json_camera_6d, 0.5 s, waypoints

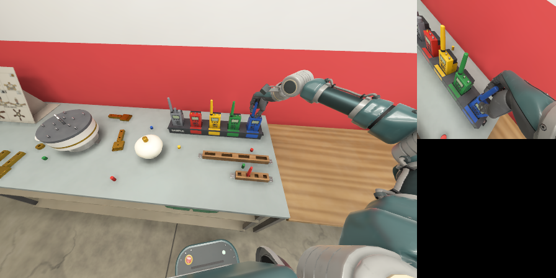R 216 -124 656, -14 67 73, -32 -72 61, 13, tips 15 27 124, 15 67 126, 7 44 73, -10 40 65, -22 40 58. Base. Head -9 50. Camera 1379, 0 -64 -77
{"arm": {"position": [0.216, -0.124, 0.656], "rotation": [-0.938, 0.150, -0.313, -0.320, -0.724, 0.611], "gripper": 0.013, "thumb": [0.015, 0.027, 0.124], "index": [0.015, 0.067, 0.126], "middle": [0.007, 0.044, 0.073], "ring": [-0.010, 0.040, 0.065], "little": [-0.022, 0.040, 0.058]}, "base": [0.000, 0.000, 0.000], "head": [-0.161, 0.874]}

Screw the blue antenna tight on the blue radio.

{"arm": {"position": [0.215, -0.125, 0.657], "rotation": [-0.367, 0.608, -0.704, -0.929, -0.276, 0.245], "gripper": 0.013, "thumb": [0.015, 0.027, 0.124], "index": [0.015, 0.067, 0.126], "middle": [0.007, 0.044, 0.074], "ring": [-0.010, 0.040, 0.065], "little": [-0.021, 0.040, 0.059]}, "base": [0.000, 0.000, 0.000], "head": [-0.160, 0.874]}
